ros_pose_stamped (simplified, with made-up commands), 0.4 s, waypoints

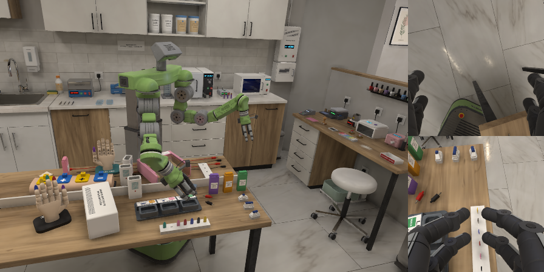R 574 -561 180, 46 43 -78, 65 -76 -4, 14, tips 19 -15 147, 18 15 146, -18 15 147, -18 -15 146. L 542 282 141, 27 2 -96, 45 -89 10, 126, tips 18 74 147, 18 -74 147, -18 -74 147, -18 74 147. Base. Camera 1044 -1413 836, -41 83 -38, 89 46 5
right_pose: {position: {x: 0.5745, y: -0.5609, z: 0.1803}, orientation: {x: -0.887, y: -0.320, z: -0.307, w: 0.131}}
right_gripper: {position: 0.0139}
right_thumb: {thumb_x: 0.0187, thumb_y: -0.0149, thumb_z: 0.1468}
right_index: {index_x: 0.0184, index_y: 0.0150, index_z: 0.1464}
right_middle: {middle_x: -0.0184, middle_y: 0.0154, middle_z: 0.1469}
right_ring: {ring_x: -0.0184, ring_y: -0.0151, ring_z: 0.1464}
left_pose: {position: {x: 0.5419, y: 0.2815, z: 0.1410}, orientation: {x: 0.963, y: 0.234, z: 0.133, w: 0.020}}
left_gripper: {position: 0.1261}
left_thumb: {thumb_x: 0.0184, thumb_y: 0.0740, thumb_z: 0.1466}
left_index: {index_x: 0.0184, index_y: -0.0741, index_z: 0.1465}
left_middle: {middle_x: -0.0184, middle_y: -0.0741, middle_z: 0.1465}
left_ring: {ring_x: -0.0184, ring_y: 0.0741, ring_z: 0.1465}
base: {forward: 0.0000, left: 0.0000, turn_left: 0.000}

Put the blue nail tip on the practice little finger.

right_pose: {position: {x: 0.5739, y: -0.5591, z: 0.1815}, orientation: {x: -0.887, y: -0.320, z: -0.307, w: 0.130}}
right_gripper: {position: 0.0140}
right_index: {index_x: 0.0184, index_y: 0.0149, index_z: 0.1468}
right_middle: {middle_x: -0.0184, middle_y: 0.0153, middle_z: 0.1468}
right_ring: {ring_x: -0.0184, ring_y: -0.0153, ring_z: 0.1468}
left_pose: {position: {x: 0.5416, y: 0.2833, z: 0.1407}, orientation: {x: 0.963, y: 0.235, z: 0.133, w: 0.021}}
base: {forward: 0.0008, left: -0.0056, turn_left: 0.009}
